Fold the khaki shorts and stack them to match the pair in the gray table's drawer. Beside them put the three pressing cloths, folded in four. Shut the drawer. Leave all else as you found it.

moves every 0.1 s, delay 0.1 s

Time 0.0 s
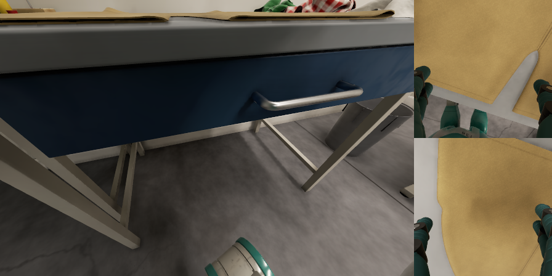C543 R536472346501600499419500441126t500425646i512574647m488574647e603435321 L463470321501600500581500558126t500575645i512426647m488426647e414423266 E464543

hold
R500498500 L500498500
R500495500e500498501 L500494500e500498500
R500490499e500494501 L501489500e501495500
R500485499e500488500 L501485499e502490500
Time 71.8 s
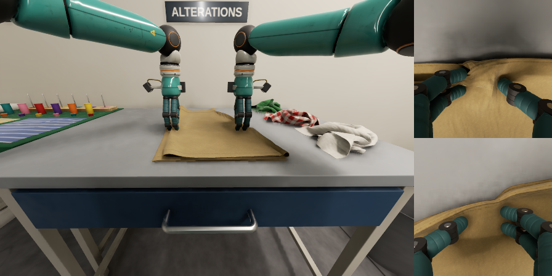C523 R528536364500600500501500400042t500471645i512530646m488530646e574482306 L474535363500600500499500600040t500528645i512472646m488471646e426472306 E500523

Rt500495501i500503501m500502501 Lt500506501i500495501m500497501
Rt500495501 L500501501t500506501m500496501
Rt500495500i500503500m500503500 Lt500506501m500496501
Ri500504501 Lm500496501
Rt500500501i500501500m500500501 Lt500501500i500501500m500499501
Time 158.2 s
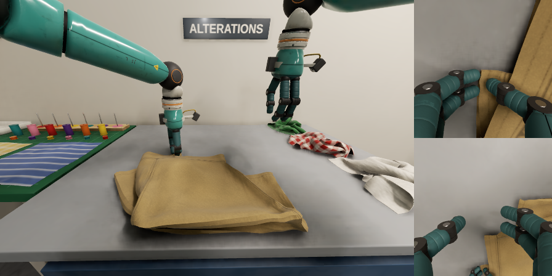C523 R548523346500599510501510401044t500469645i512530646m488530646e602468288 L476558354500600500532500405000t500507641i512492644m488493644e431477298 E500523

Lt500495499i500506499m500505499
Lt500496499i500504499
Lt500496499i500504499
Lt500492497i500507497m500507497
Lt500493497
Lt500486492i500513494m500512494
Lt500484491i500514494m500514494
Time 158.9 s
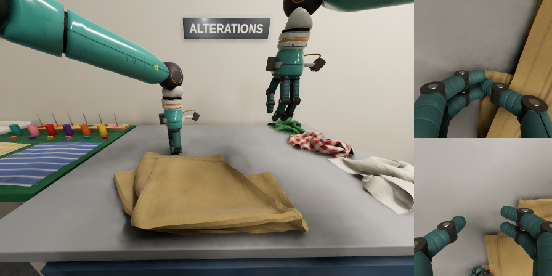C523 R548523346500599510501510401044t500469645i512530646m488530646e602468288 L476558354500600500532500405000t500504641i512495644m488496643e431477298 E500523

Li500514493m500513493
Lt500484490i500515493m500510495
Lt500483490
hold
Li500515493m500510495
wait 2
R502500500500505500500t500495500i500505500m500505500 L500500501t500485492i500513494m500508496
R505499500500509501500 L500498502t500496498i500504498m500499500
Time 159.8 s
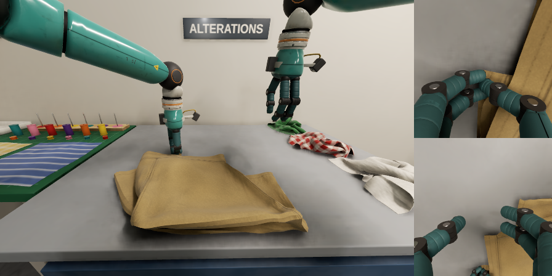C523 R548523346500599510500510401044t500469645i512530646m488530646e602468288 L476557354500600500532500405000t500503642i512495644m488501642e431477298 E500523

R506499501500511501500 L501496502500499500500t500508502i500494501m500488503
R506499501500511501500 L502494502500497500500t500511504i500491503m500486504
R506499500500511501500t500499500 L504489502500493500500t500522504i500481503m500480504
R507499500500512502500 L506484502500489500500t500524502i500477501m500477502
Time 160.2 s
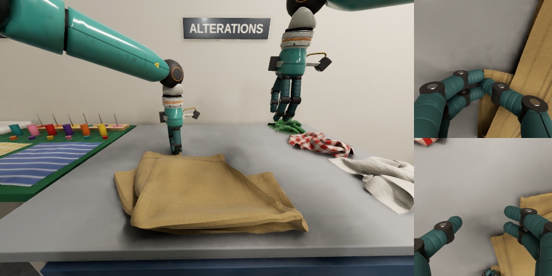C523 R550522346500599510484510402053t500464645i512535646m488535646e603468287 L476555354500600500535500406004t500511644i512489646m488490645e432475298 E500523

R506499500500512502500 L507481501500486500500t500519500i500481500m500480500
R506499500500511501500 L508480501500485500500m500487500
R506499500500510501500 L508481501500485500500t500504500
R506499500500511501500 L510483500500484500500
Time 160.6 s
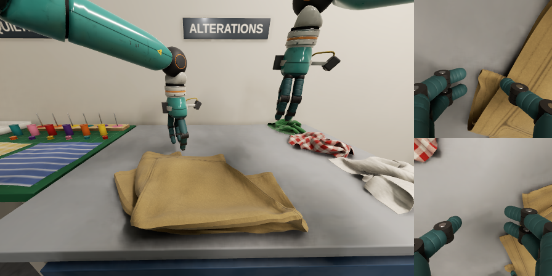C523 R553522346500599510467510406054t500464645i512535646m488535646e605468286 L479547355500600500554500416046t500532645i512469646m488469647e433471299 E500523

R506499500500511501500 L513489498500484500500
R506499500500511501500 L515495496500484500500
R506499500500511501500 L517499495501484500500
R506499500500511501500 L517501494501483500500
